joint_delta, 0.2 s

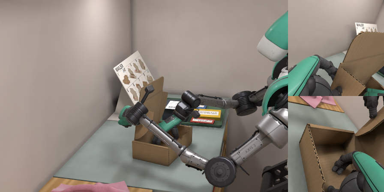R joints 58 24 -55 102 37 -73 24, 536 18 17, 1 0 -100, 81 58 1, 33, tips 15 25 123, 23 73 125, 6 74 125, -10 41 62, -22 40 56. L joints 51 24 -13 85 76 -72 14, 622 100 158, -15 -75 -64, -94 30 -13, 15, tips 13 -34 122, 23 -64 125, 10 -64 124, -10 -42 57, -22 -41 51. Torso joints 178. Base. Camera 78 1488 736, 34 -89 -31, -94 -35 -1

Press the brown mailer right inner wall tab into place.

R493502495496494508500507t500495501i500501500m500501500r500500501l501500501 L530504489468523468421535t502521502i500481500m499488501r500501504l501502505 B500500500
